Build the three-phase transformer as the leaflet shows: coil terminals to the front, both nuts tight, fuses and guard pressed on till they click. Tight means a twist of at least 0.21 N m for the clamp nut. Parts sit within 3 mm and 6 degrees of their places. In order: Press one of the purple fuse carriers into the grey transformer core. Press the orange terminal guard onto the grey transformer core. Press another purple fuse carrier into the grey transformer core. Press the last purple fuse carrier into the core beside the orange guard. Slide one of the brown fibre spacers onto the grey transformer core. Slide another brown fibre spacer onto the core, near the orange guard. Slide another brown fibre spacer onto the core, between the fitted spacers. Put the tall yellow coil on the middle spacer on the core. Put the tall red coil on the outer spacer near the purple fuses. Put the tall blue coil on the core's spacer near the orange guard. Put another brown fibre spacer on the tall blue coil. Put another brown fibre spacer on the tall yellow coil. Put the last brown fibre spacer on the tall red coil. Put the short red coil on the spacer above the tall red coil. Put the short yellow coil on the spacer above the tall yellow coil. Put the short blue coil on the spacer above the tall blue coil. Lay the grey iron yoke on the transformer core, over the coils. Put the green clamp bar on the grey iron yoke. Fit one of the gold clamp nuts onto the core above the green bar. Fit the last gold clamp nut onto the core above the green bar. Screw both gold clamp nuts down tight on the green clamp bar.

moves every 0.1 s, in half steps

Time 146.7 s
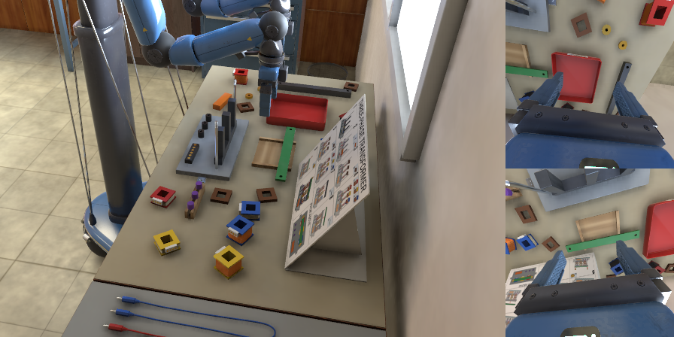C538 R517678552500600500521500598094e442643563 L526678634500600500521500598094e457644665

hold
R496504493500498500500 L494504500500502500500
R490508482500496500500 L483510500500506500500
R480516466500490500500 L469520500500518500500
R469526449500480500460 L456528501500534500500
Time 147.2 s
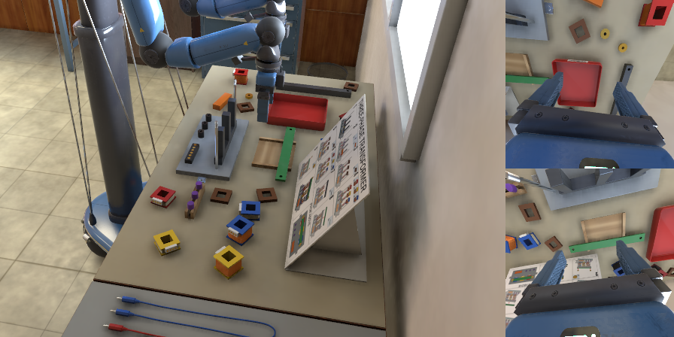C538 R514681547500600500515500599094e440643562 L522681634500600500530500595094e453644666

R458534432500470500460 L445534501500550500500
R452538421500458500460 L439538501500562500460
R447540415500448500500 L442540501500568500460
R444540415499442499500 L445538501500570500467
R435540420497440500460 L449536503500572500500
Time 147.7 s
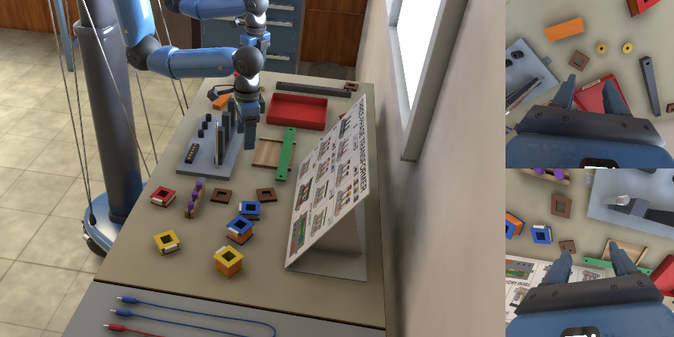C538 R501692524500600501470499595062e431644561 L506692634500600500580500560047e439645673

R427540429497440500466 L450538504500572500500
R418542440497442500500 L449538503499572501500
R411542450497446500500 L449538503499572501500
R415542460499456501500 L446542503500572500500
R425540473499466501500 L445544504500570500500
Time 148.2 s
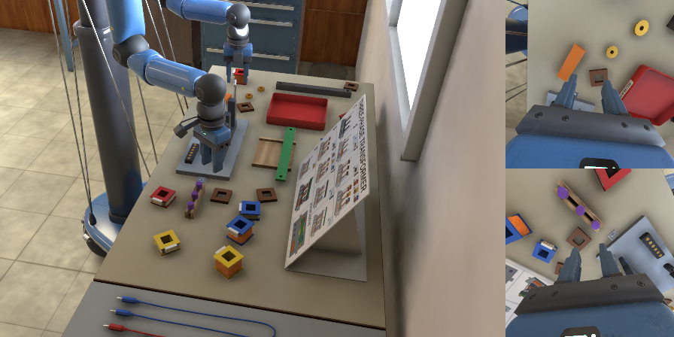C538 R478703510500600501429500570036e422645565 L492703635500600500600500495047e429644681

R442534484499478501500 L446542503500562500500
R462526493499488501500 L449540503500552500500
R480514497 L458534503499536501500
R492504500 L470524501499520501500
L483514500500508500500
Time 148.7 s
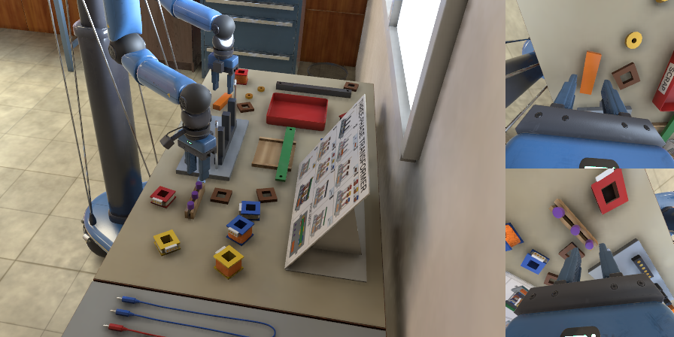C538 R471708509500600500423500564036e418645568 L481712635500600500592500460047e424641689

R500500500
hold
L500498500
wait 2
R500508500499498499500
R503520500
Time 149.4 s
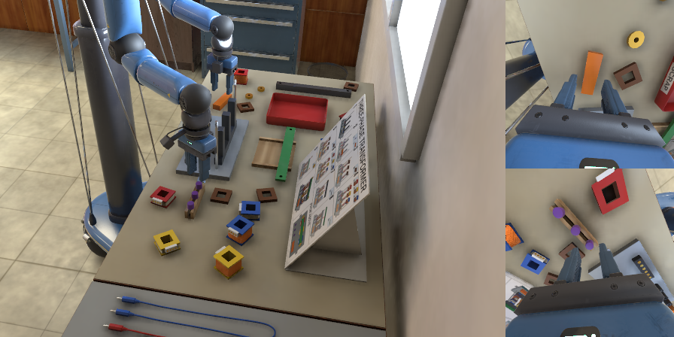C538 R471709509500600500423500564036e418645568 L480712635500600500592500460047e423641690

R501532501
R503536500
R501532501
R500524500501500499464
R500514500
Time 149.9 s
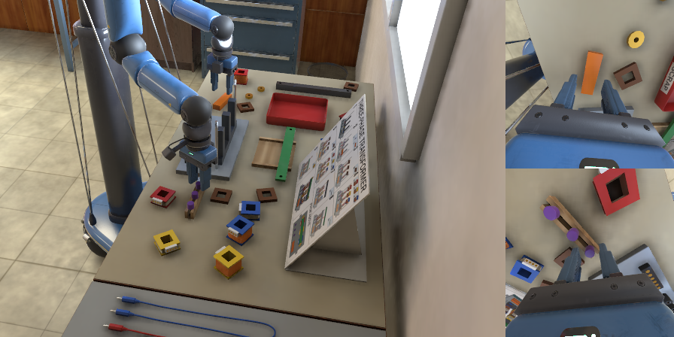C538 R471717509500600500423500563036e419645568 L480712635500600500592500460047e423641690

R500504500500500500500
R500500500
hold
hold
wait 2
R499486501 L500500500499502499500
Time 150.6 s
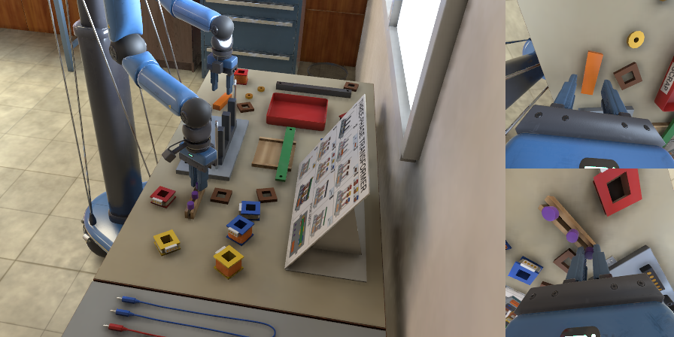C538 R471718509500600500423500563016e419645567 L480712635500600500592500460047e423641690

R499468501
R499446501
R500428503
R503410511499500499500
R504400521497500497500
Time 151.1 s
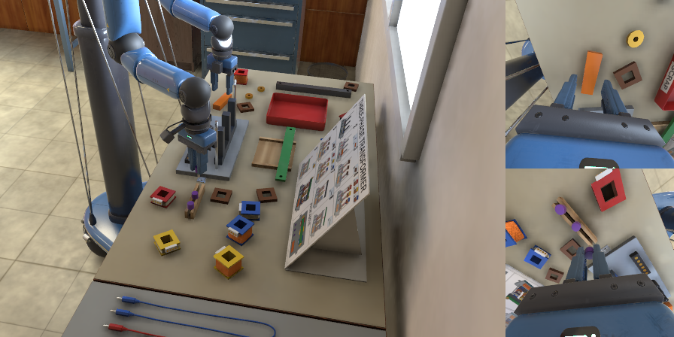C538 R472701510501600499423502563016e417645569 L480712635500600500591499459047e423641690

R504402538
R505412557499500499500
R505426576499500496500
R501440592
R497450599500500497500
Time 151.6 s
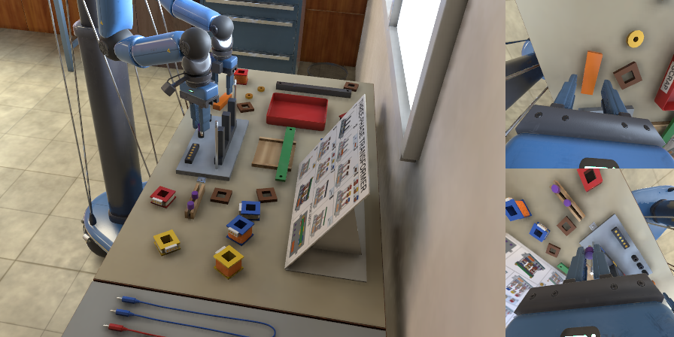C538 R472679527504600496423505563016e409644574 L480712635500600500591500459047e423641690

R492456600503500497500
R497474602
R504494603504500499500
R512514603506500497500
R519530605507500499500
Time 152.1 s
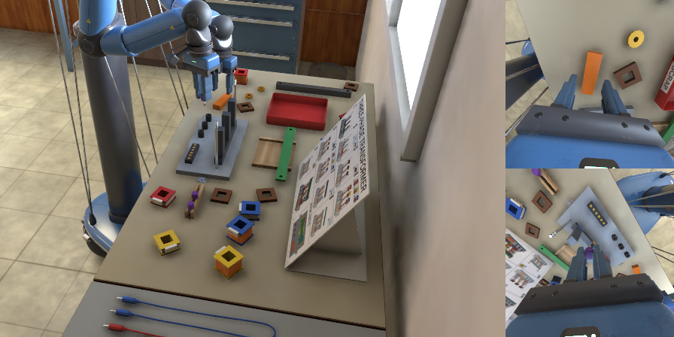C538 R473674555506600498423506563016e395642571 L480712635500600500591499459047e423641690

R518546601506500503500
R515554598
R507562595504500501500
R500568591504500504500
R491572585503500506500
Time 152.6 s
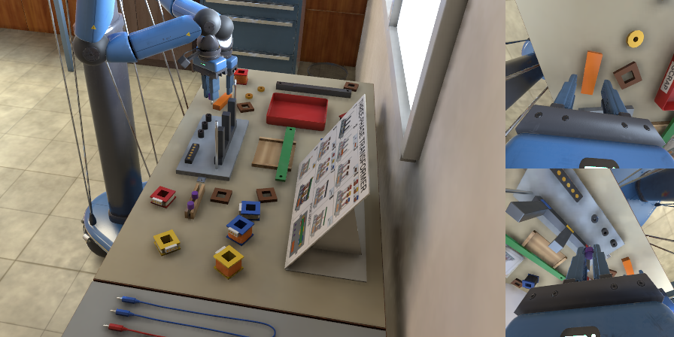C538 R475689581503600500423503563016e397642560 L480712635500600500591500459047e423641690

R487572581501500504500
R484568569
R483558556500500503500
R486544542
R490530527
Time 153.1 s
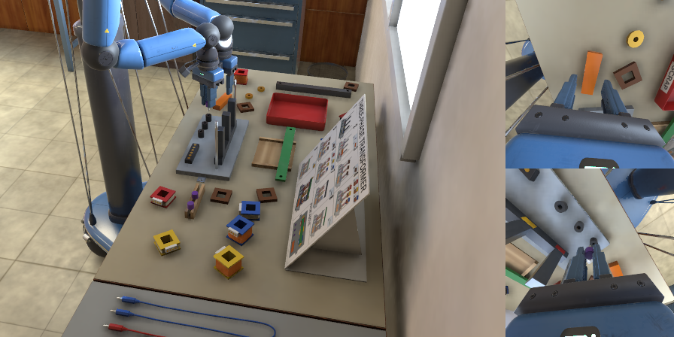C538 R471705598500600499423501563016e403643556 L480712635500600500591500459047e423641690

R494516511
R499504504
hold
hold
R501506501501500501500
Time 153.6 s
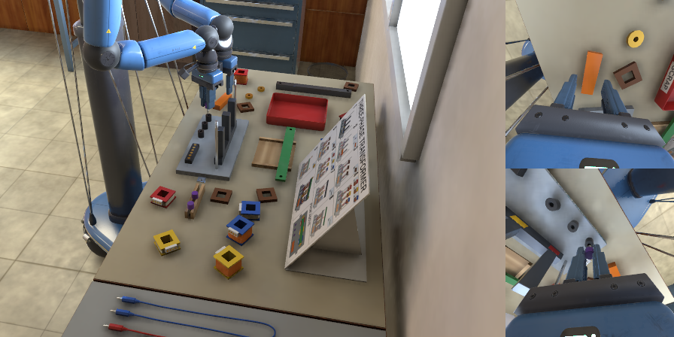C538 R470708600500600500423500563016e404643555 L480712635500600500591499459047e423641690

R504512501
R503514500
R500516500
R500522500
R500524500
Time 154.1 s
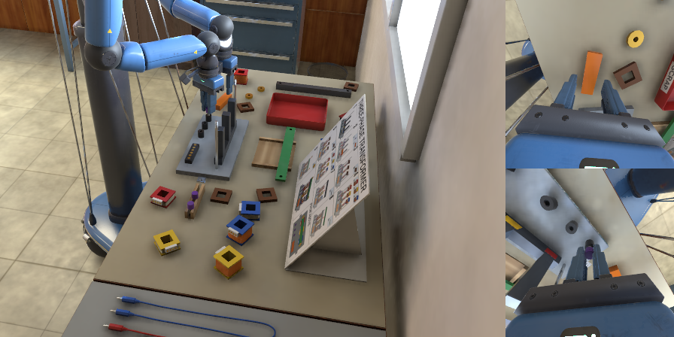C538 R471712600500600500423500563016e405643556 L480712635500600500591499459047e423641690

R500526500
R500526500
R500522500
hold
hold
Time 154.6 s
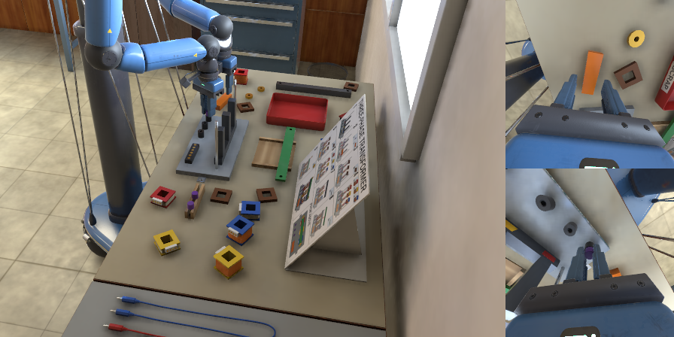C538 R471715600500600500423500563016e405643556 L480712635501600500591499459047e423641690

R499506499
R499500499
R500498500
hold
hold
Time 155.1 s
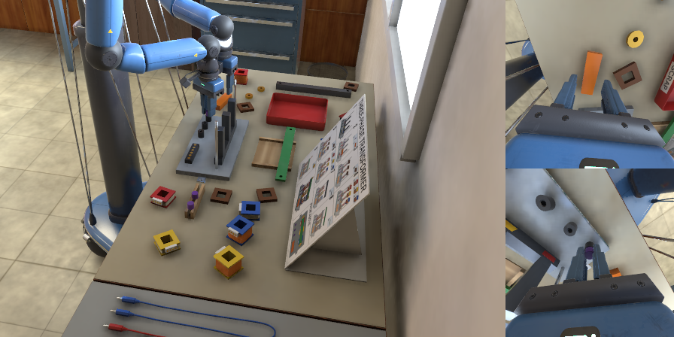C538 R471715600500600500423500563016e405643556 L480712635500600500591499459047e423641690

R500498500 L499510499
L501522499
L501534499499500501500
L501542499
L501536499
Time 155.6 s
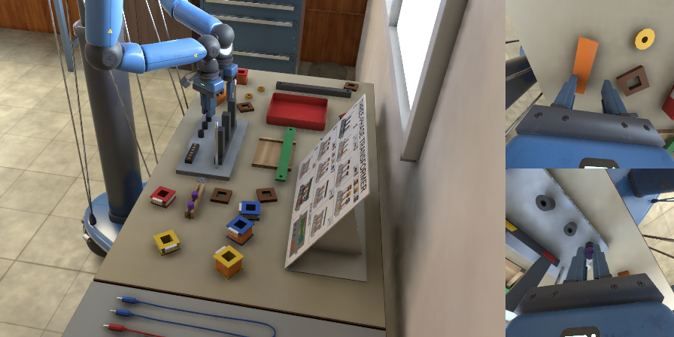C538 R471715600500600500423500563016e405643556 L480720635499600500591500459047e424642689

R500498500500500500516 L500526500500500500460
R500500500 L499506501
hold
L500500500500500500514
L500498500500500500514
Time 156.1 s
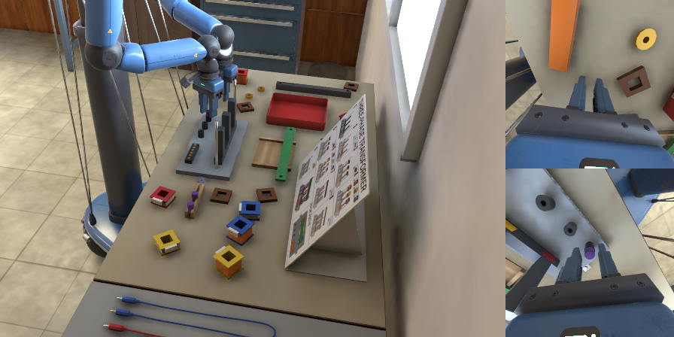C538 R471715600500600500423500563032e405643556 L480720635500600499591500459011e424642689

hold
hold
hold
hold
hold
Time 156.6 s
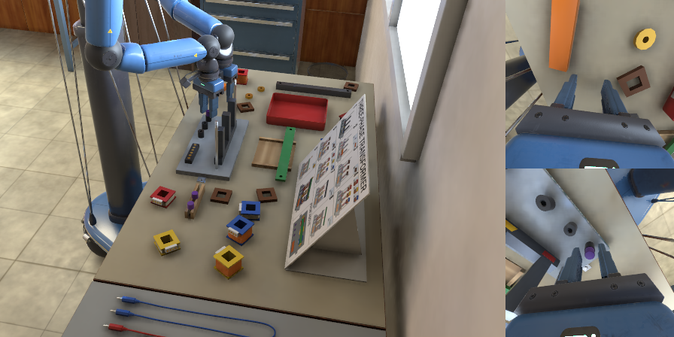C538 R471715600500600500423500563032e405643556 L480720635500600499591500459046e424642689

R500486500 L500488500
R500468500 L501476501
R500450497 L506472509
R501434493 L513476521
R510426479500496500500 L524480538500502500500
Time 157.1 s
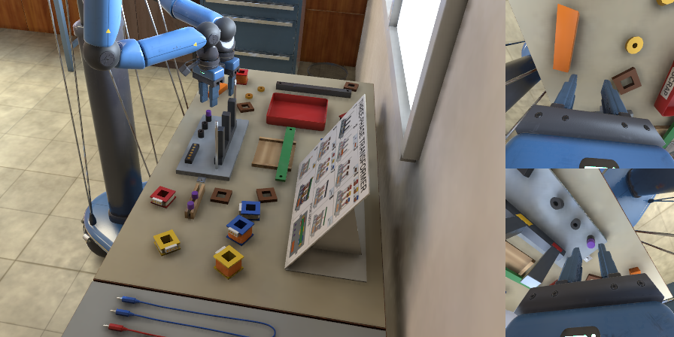C538 R472702598500600501422500563032e404643556 L482714638500600499591500459046e422641689

R519426462500494500500 L535480555500504500500
R527438442499494501500 L543480570501504499500
R537452424499492501504 L549480578501506499500
R544468411500492500500 L553482582503508500500
R547478406499490499500 L555486584503508500500
